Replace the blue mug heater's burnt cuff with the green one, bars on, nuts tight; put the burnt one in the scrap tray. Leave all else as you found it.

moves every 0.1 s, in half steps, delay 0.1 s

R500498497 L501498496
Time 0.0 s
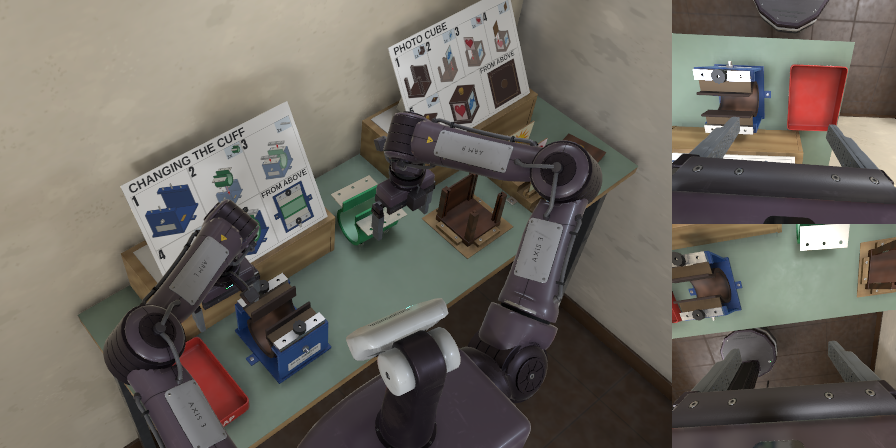C549 R544797509500600500580500560110e598707459 L459815465500600500420500440110e445728393

B503499500
B509497500
B518494500
B527490500
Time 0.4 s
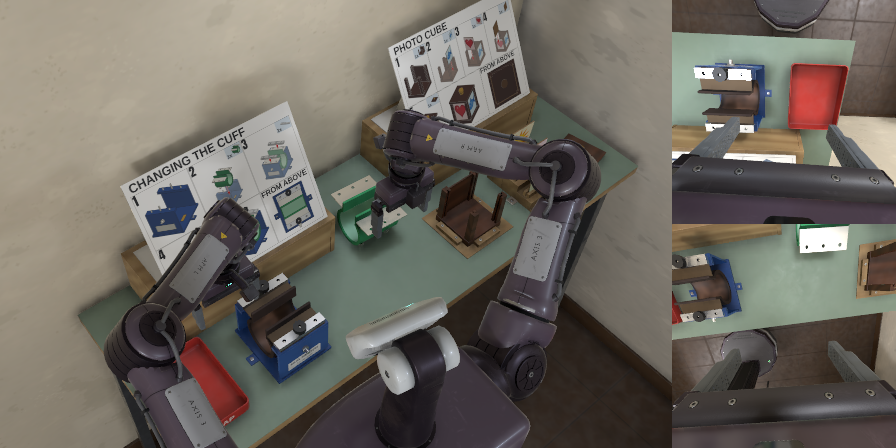C549 R543796511500600500580500560110e598707461 L458814467500600500420500440110e444728395

L496504505 B534488500
B538487500
B541486500
B541485500
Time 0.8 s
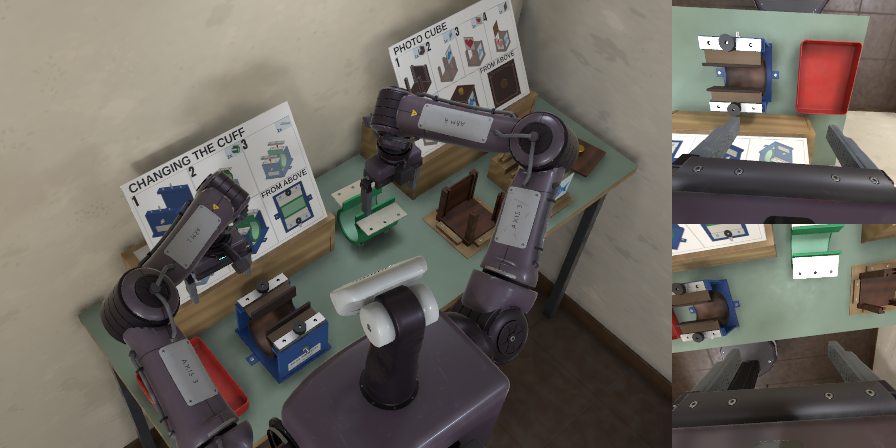C549 R538797528500600499580500560110e592707475 L453815484500600500420500440110e440728410

B539486501
R502496491 B535488501
B529490500
B522492500
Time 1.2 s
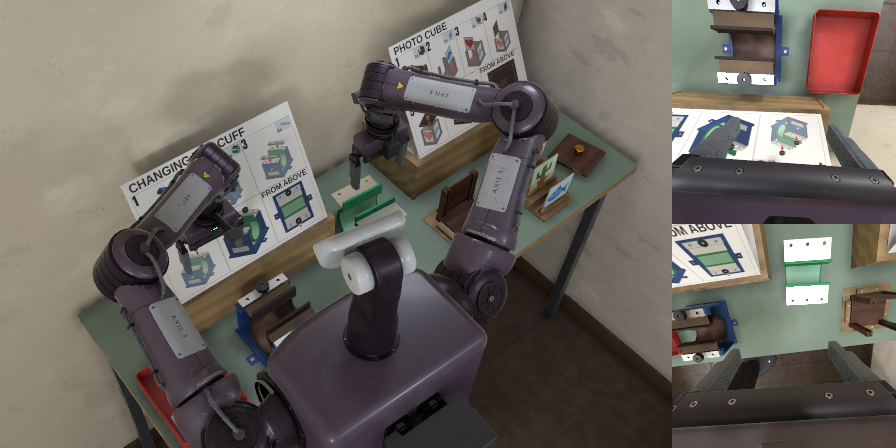C549 R532797545500600500580500560110e588707493 L448815501500600500420500440110e434728426

B514495500
hold
hold
hold
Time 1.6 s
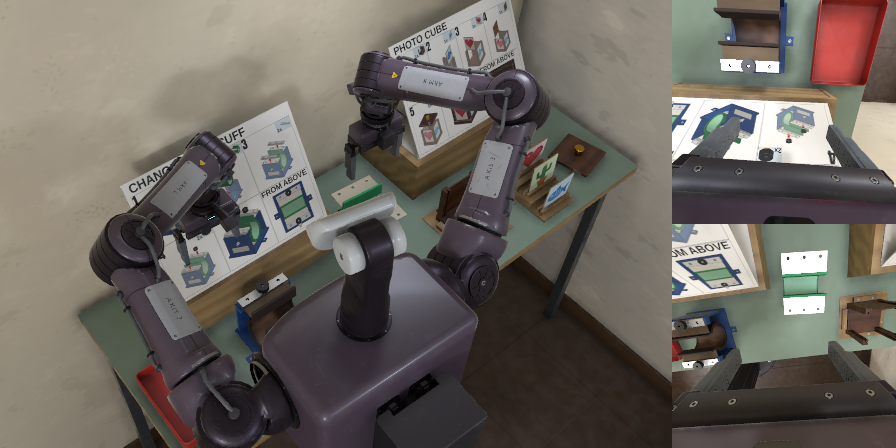C549 R530797550500600499580500560110e586707499 L446815506500600500420500440110e431727433

hold
hold
hold
hold
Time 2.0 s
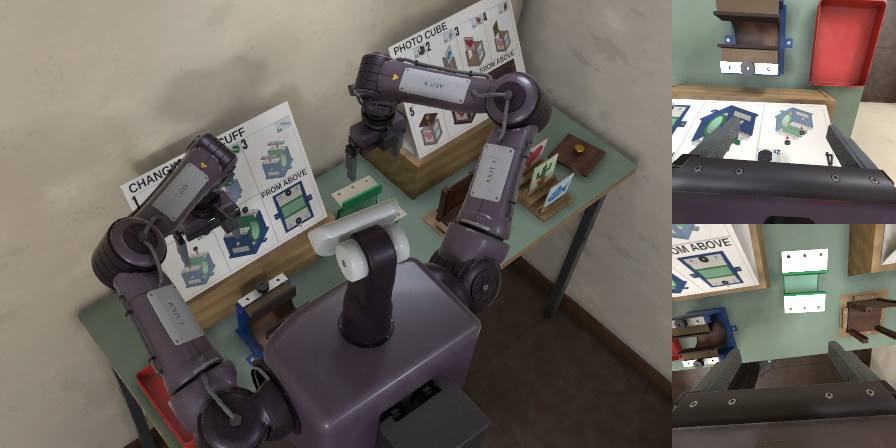C549 R531797549500600500580500560110e585707499 L446815505500600500420500440110e432728433

hold
hold
R499496494500500500460 L498498483500508500460
R500498497500500500460 L493500470500520500460
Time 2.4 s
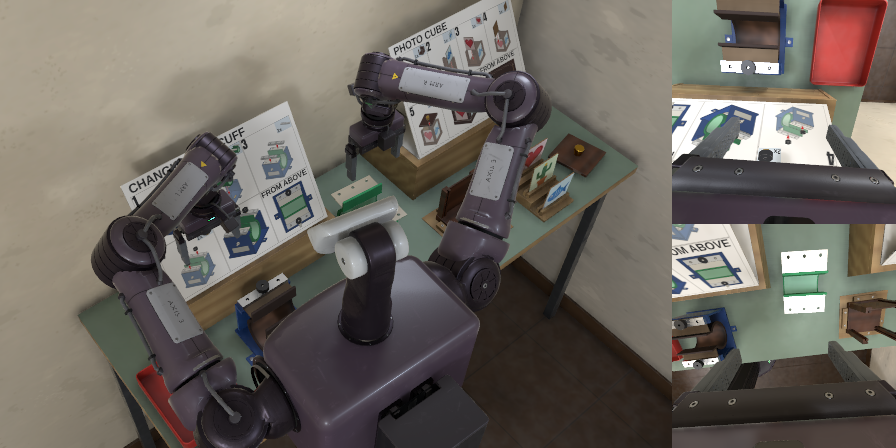C549 R531797549500600500580500560110e585707499 L446815505500600500420500440110e432728433

R500500497500500500460 L486500449500536500460
L481500425500552500500
L477498407500566500500
R499496494501500498460 L476498396500574500460e452470424
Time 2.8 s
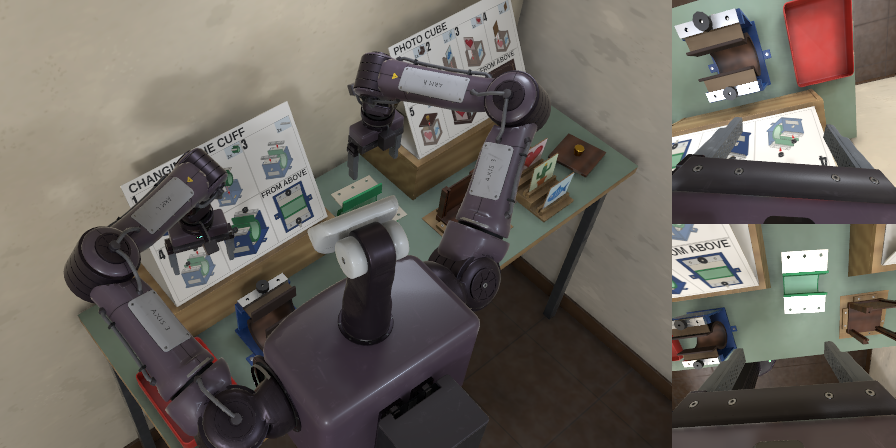C549 R531797550500600499580501560100e585707499 L443815495500600500407500463103e424725425

R501496496501500498460 L474498392500578500460e459470419
R500498497502500501468 L475498391498578499460e463478417
R501500498 L475500393498578499466e468484416
R501498498500500500500 L474500395499578502500e474488412
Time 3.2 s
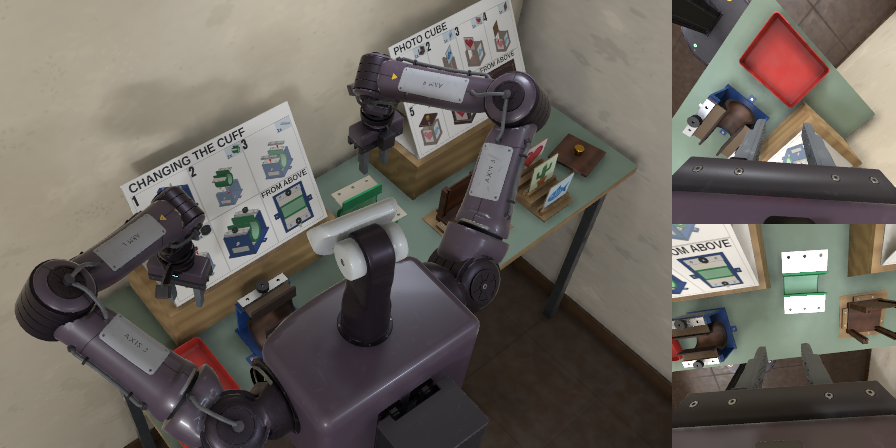C549 R530797549500600500580500560042e585707499 L438815472500600501402500521045e414719405

L477500405499570502500e480494420
L479500419498560499500e485498431
L486498442498542499500
L492498464499526502500
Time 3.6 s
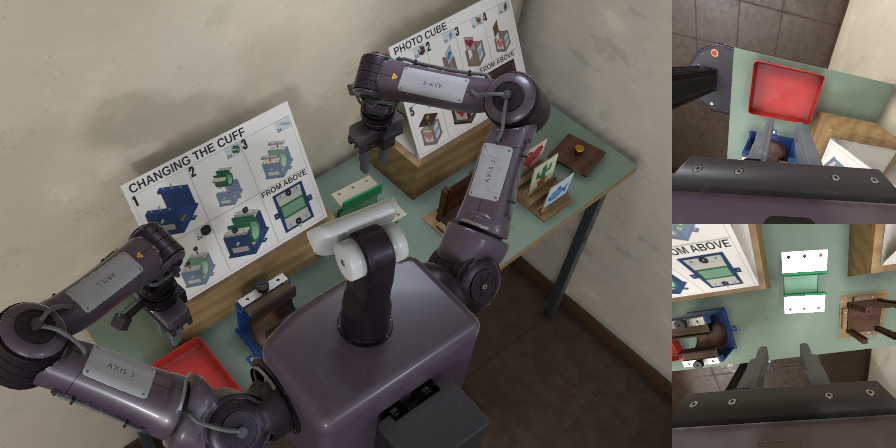C549 R530797549500600500580500560039e585707499 L432815450500600501430500571026e409717386

L496500485499512502500
L501500496
R501500498
hold
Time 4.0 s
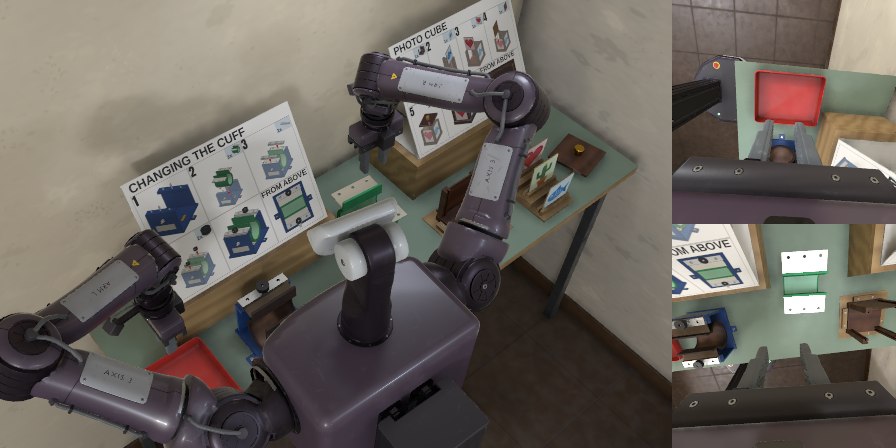C549 R530797550500600500580500560039e585707500 L431815447500600500436500577026e408717382

hold
hold
R502496494 L501498496
R502496494 L499498494
hold
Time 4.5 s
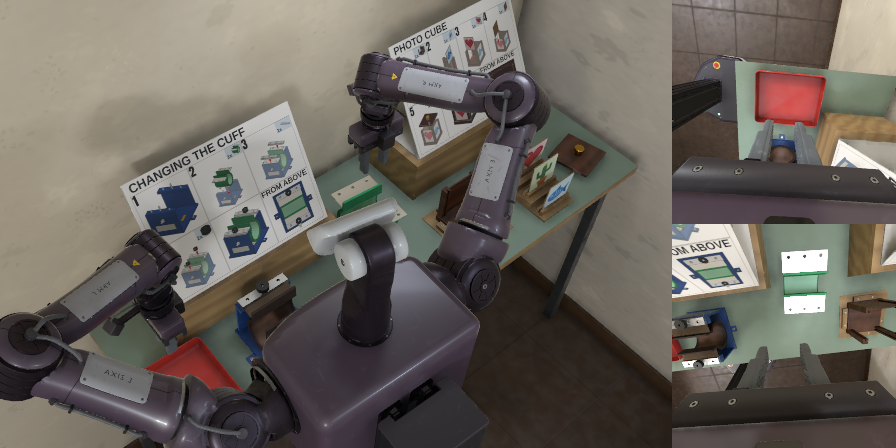C549 R531797549500600500580500560039e585707499 L432815447500600500436500577026e408717382

R501498496
hold
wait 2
R504498498500502500500
R512496501502504501500
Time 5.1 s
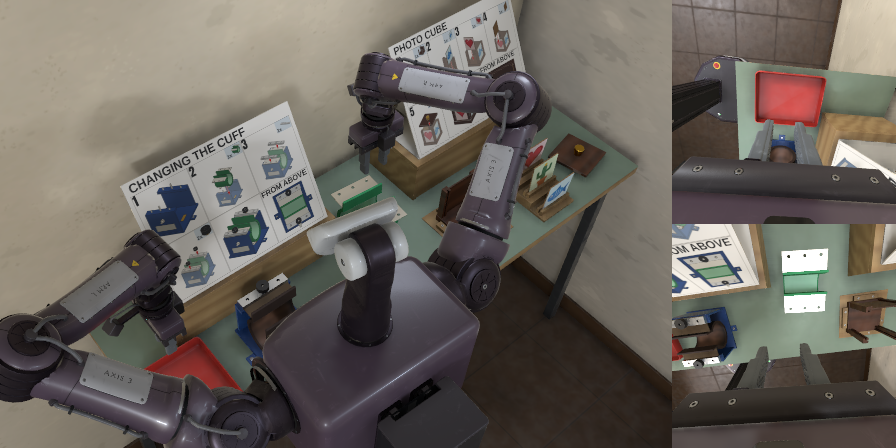C549 R531797549500600500580500560039e585707499 L431815447500600500436500577026e408717382

R520496503502506501500
R529496505500510503500 L502498497
R536498505502514504500e522504491
R544500508502516504500e527504488
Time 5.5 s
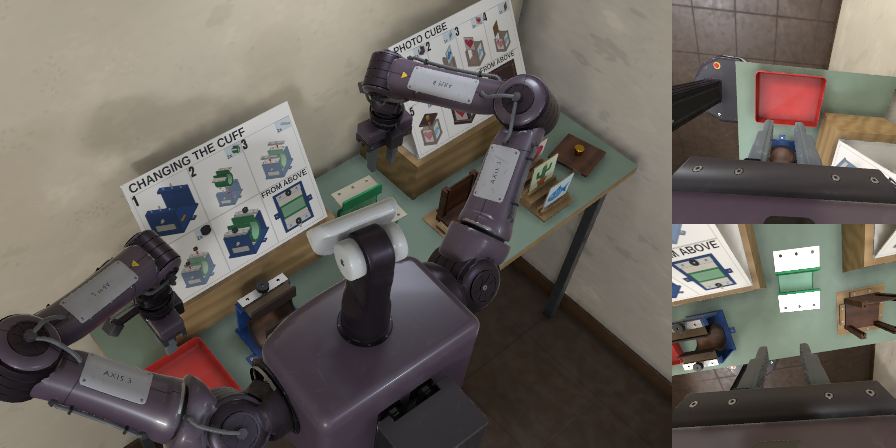C549 R536796550498600500584501555039e589708499 L431815447500600500436500577026e408717381

R548500506501518506500e533510490
R553504503500520507500e540516490
R556510500500520507500e542518487
R554516495498522509500e545524487
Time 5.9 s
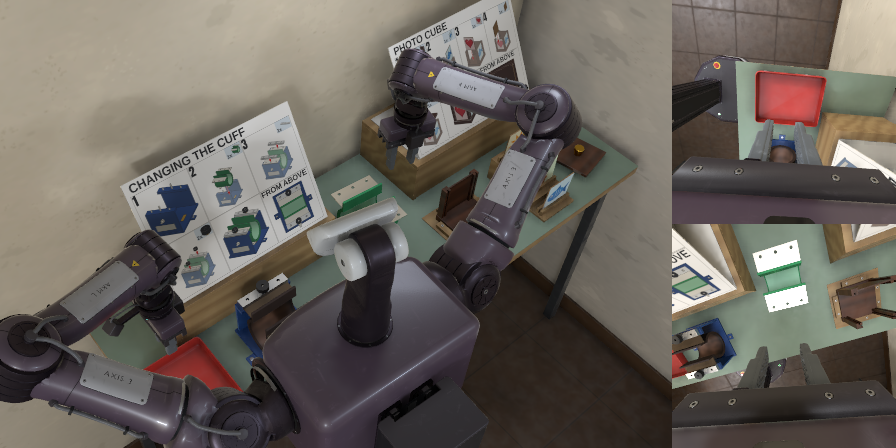C549 R547797552494600501590505542039e598710495 L431815447500600500436500577026e408717381

R550524490496524509500e547532488
R545532484494522511500e547538488
R537538478493522512500e548546486
R525546471490520513500e544552488
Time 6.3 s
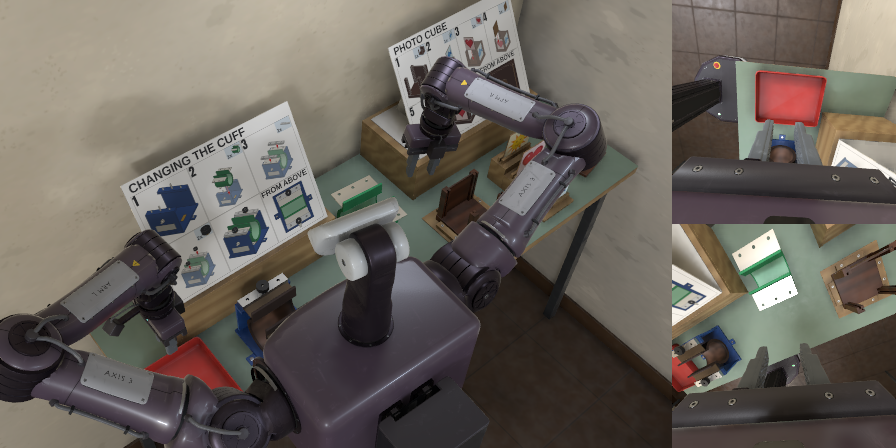C549 R556802551487599500595513528039e610718491 L432815447500600500436500577026e408717381

R509552464489518514500
R493556460488516516500
R475560453485512516500e526572502
R455560446484508518500e516582509
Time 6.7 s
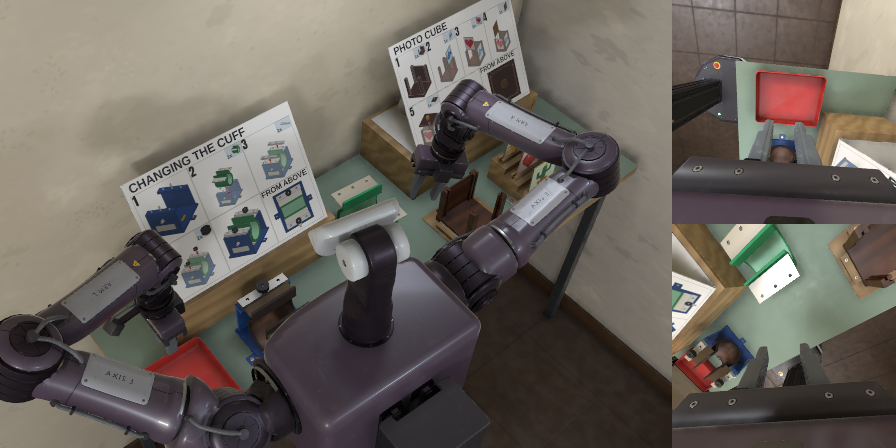C549 R558816543473596493596527511039e620731489 L432815447500600500436500577026e408717381

R436558442484502518500e508584513
R422552438484498515500e497588523
R406544431484494515500
R396534429486488515500e473582532
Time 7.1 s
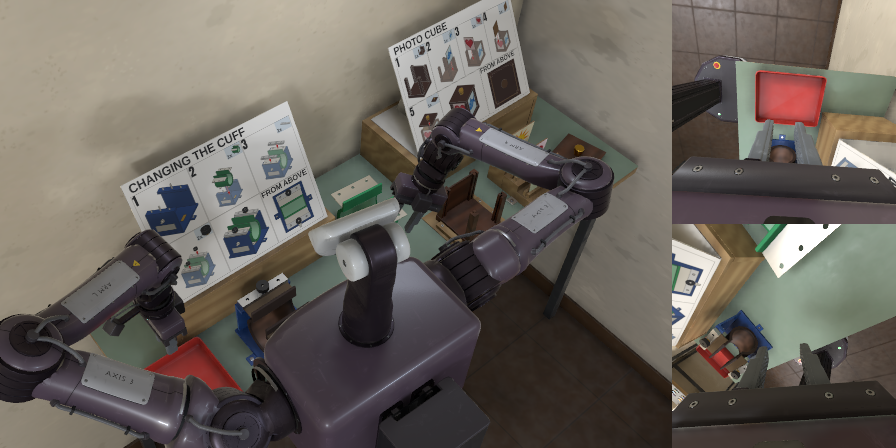C549 R545828532462591483592539506039e622748491 L432815447500600500436500577026e408717381

R391526422488484513500e462576534
R386512421492480511500e449562541
R391506415494476508500e438550546
R397500414496474505500e428538548
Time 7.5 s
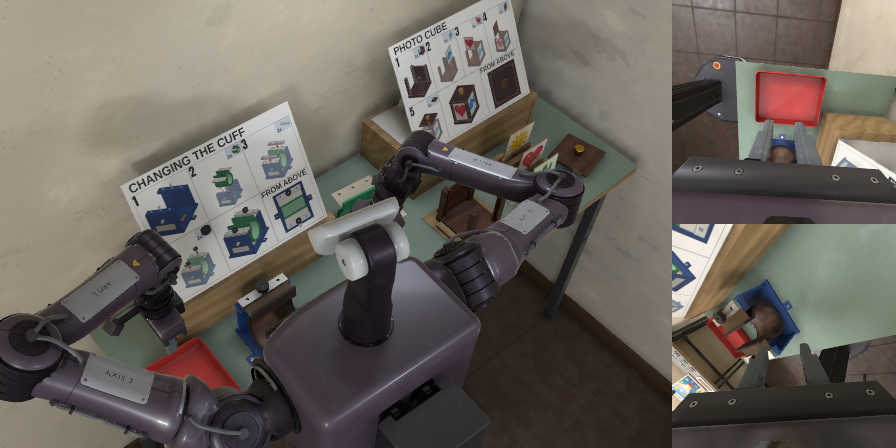C549 R521834516457585469587549512039e614764499 L432815447500600500436500577026e408717382

R405496413500472503500e421528548
R417490414503470502500e422514544
R432490418507470500500e419502541
R444490422511470496500e415490539
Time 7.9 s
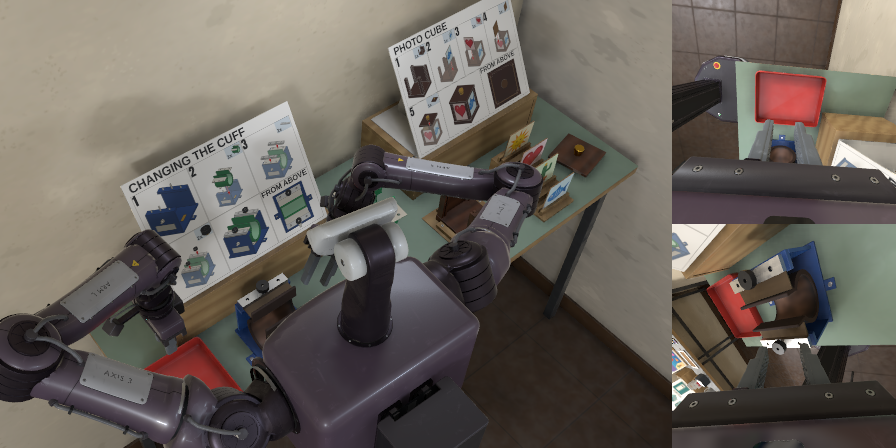C549 R498833495464584459580550533039e598770509 L431815447500600500436500577026e408717382

R458492430515472494500e416480534
R469496441518472493500e421472528
R480498450518472493500e423468522
R489500462520476493500e427458517
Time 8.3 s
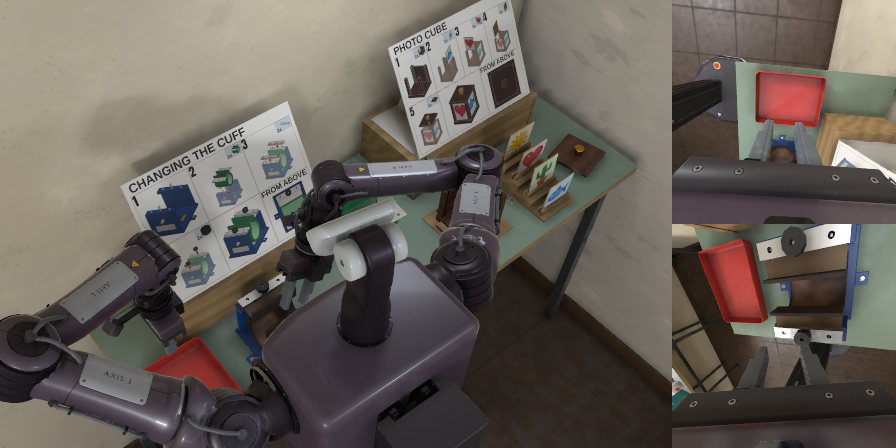C549 R489832481477590463572541556039e580766516 L431815447500600500436500577026e408717381

R498504473522478491500e433454512
R505504481523478490500e434454508
R507504490523482490500e443454502 Le500500503
R511504498522484491500e450456497
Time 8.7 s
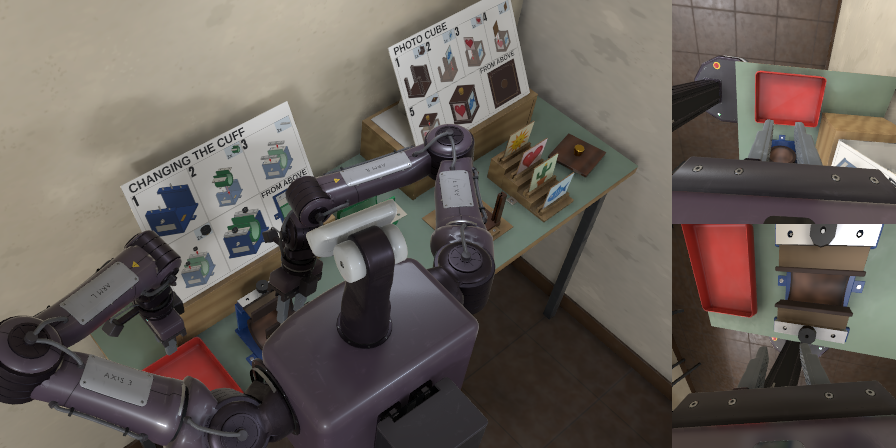C549 R488833475489596476563525573039e565756519 L431815447500600500436500577026e408718381

R512504504520486493500e458456496
R514504508520488493500e465462496
R513500510518490493500e469462494
R513500510515492494500e470470493
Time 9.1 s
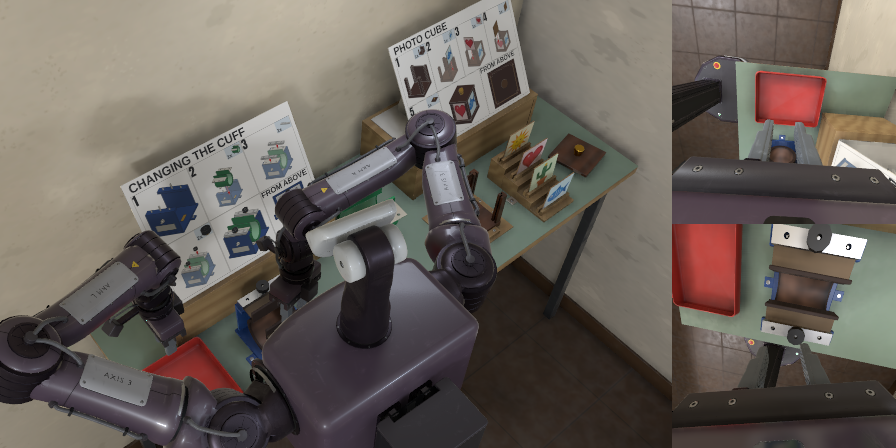C549 R490834477496599491557510582039e555746518 L431815447500600500436500577026e408717381

R510500510514494495500e476478495
R508500509510496497500e488480496
R506500505506498499500
R506498502
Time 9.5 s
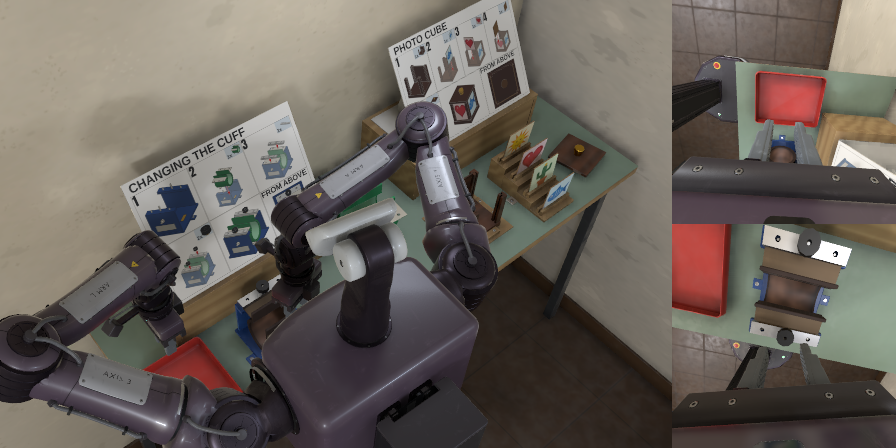C549 R492835479500600499553501584039e551740517 L431815446500600500436500577026e408717382

hold
hold
hold
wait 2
R502500501
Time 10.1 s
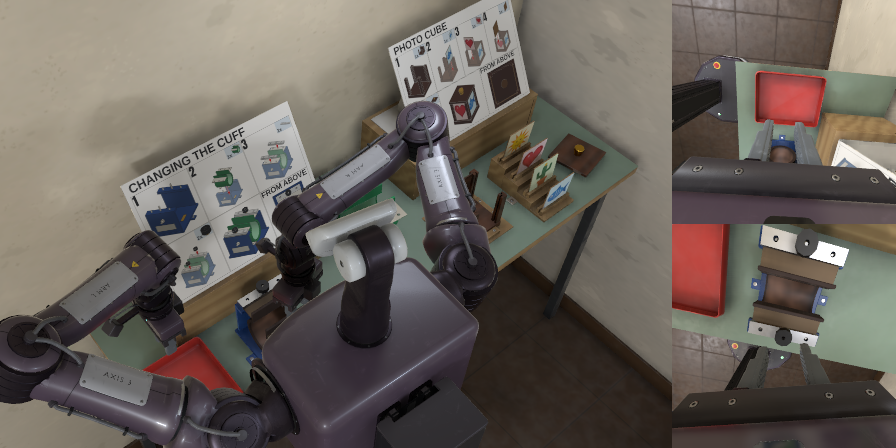C549 R492834479500600500553500585039e551740517 L431815447500600500436500577026e408717381

hold
R503500500
hold
hold
R502508497
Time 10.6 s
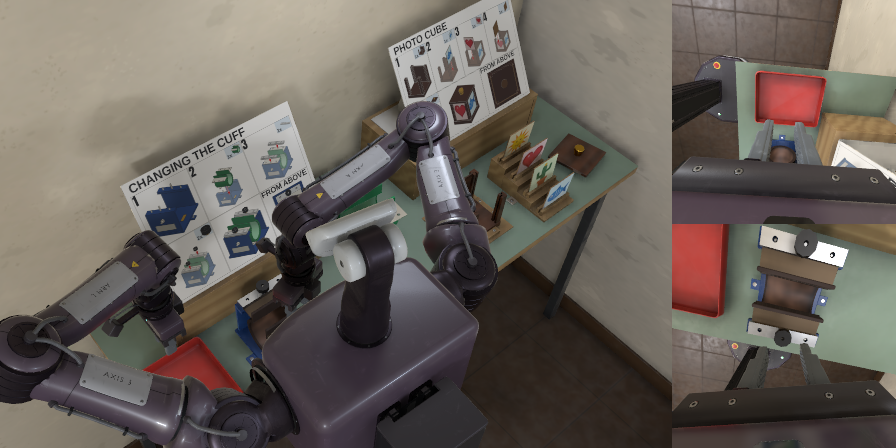C549 R492835480500600500553501585039e551740517 L431815447500600500436500577026e408717381

R502520497501500498500
R502536497
R504550495
R504552495
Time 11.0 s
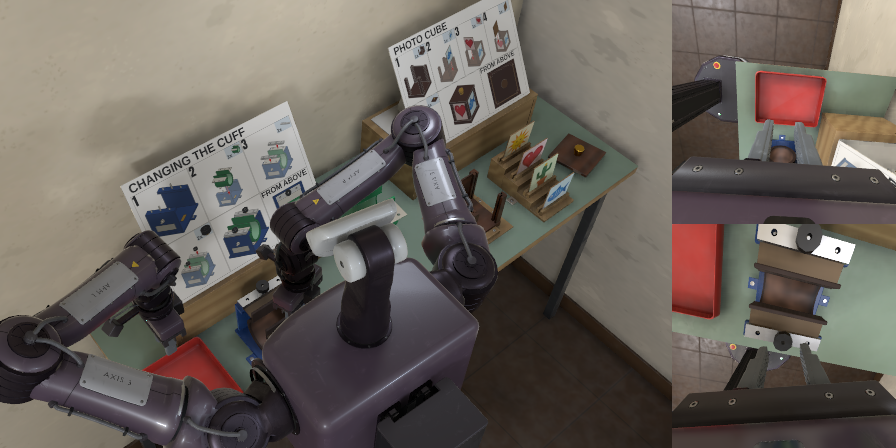C549 R493841479501600500553500585039e549743517 L431815446500600500436500577026e408717381

R505548496
R504536498e493516500
R503522500502500501479
R501508498
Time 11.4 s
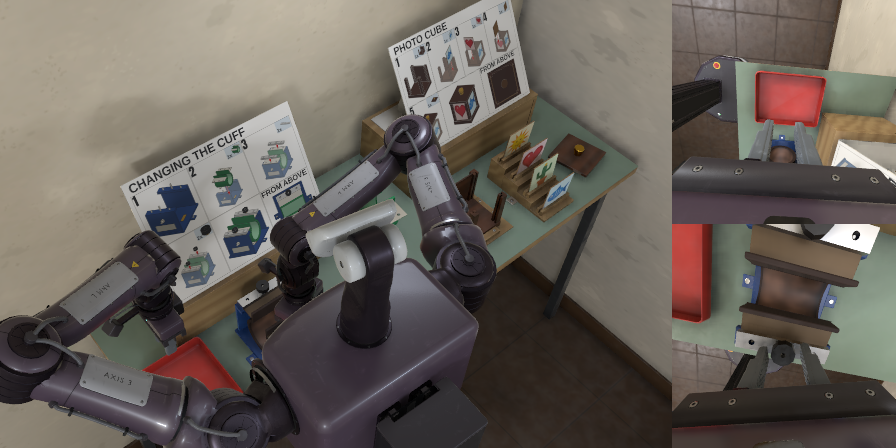C549 R493851479501600500553500585039e547749517 L431815447500600500436500577026e408717381

hold
hold
hold
hold
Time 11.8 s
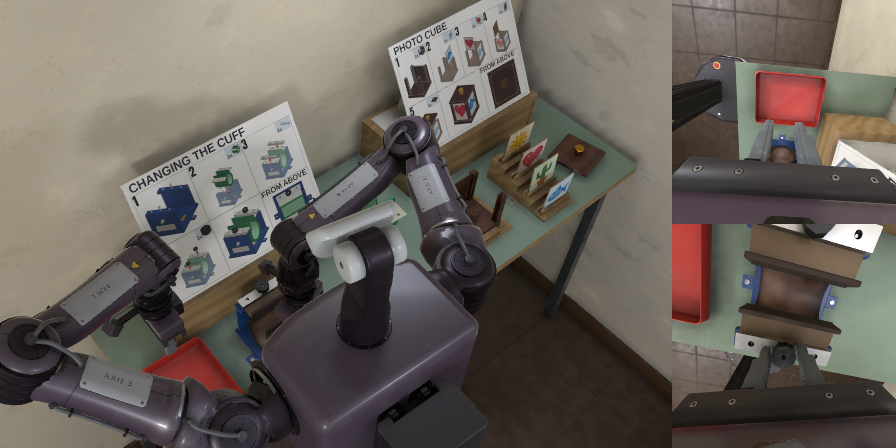C549 R493851479500600500553500585028e546749517 L431815446500600500436500577026e408717381

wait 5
R504500501
hold
hold
R504500501500456500500
R504498501500410500500e492482497
R504498501500396500500
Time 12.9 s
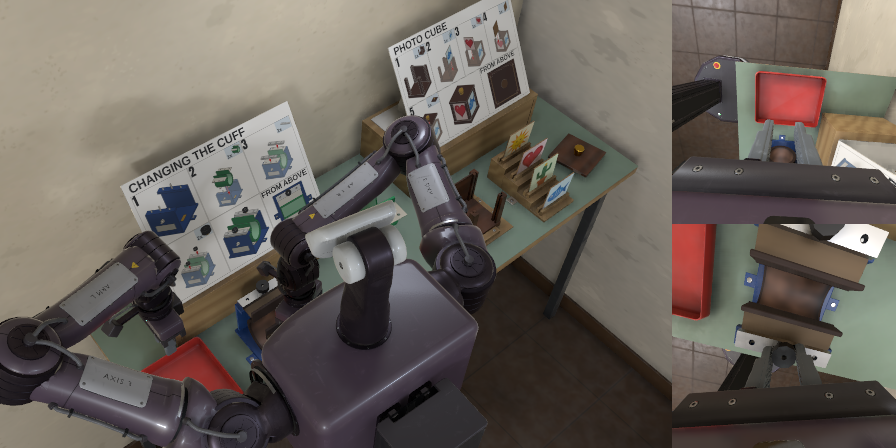C549 R493851479500600500542500591027e546749517 L431815446500600500436500577026e408717381

R504498501501394498500e486476495
R504498501500394497500
R504498501500394497500e483474492
R504498501501394498500
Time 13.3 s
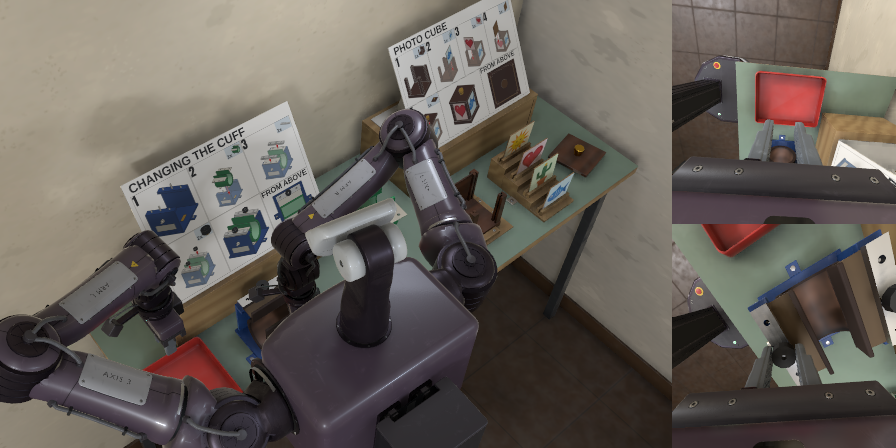C549 R493851479500600500463500593027e544744516 L431815446500600500436500577026e408717381

R504498501501394498500e484474491
R504498501501394498500
R504498501501396498500
R506498499501396498500e491494496
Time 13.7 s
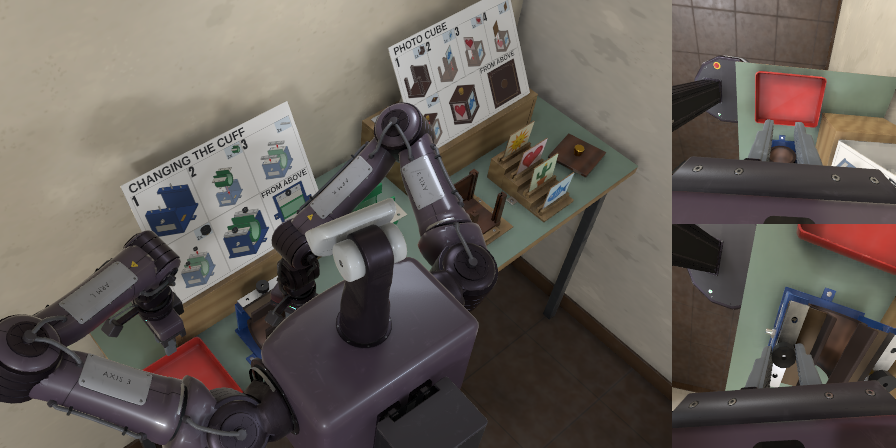C549 R493851479500600500407500538027e542738514 L431815446500600500436500577026e408717381

R506498499501394498500
R506498499501394498500e494496498
R506498499501394498500e498498499
R506498499501394498500
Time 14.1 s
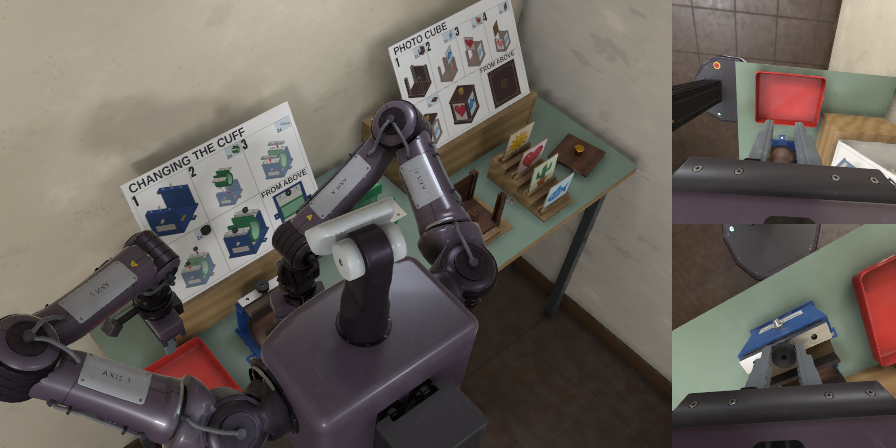C549 R493851479500600500409500459027e541737514 L431815446500600500436500577026e408717382

R506498499501394498500e496500499
R506498499501396498500
R506498499501396498500e497506500
R507498500501394498500
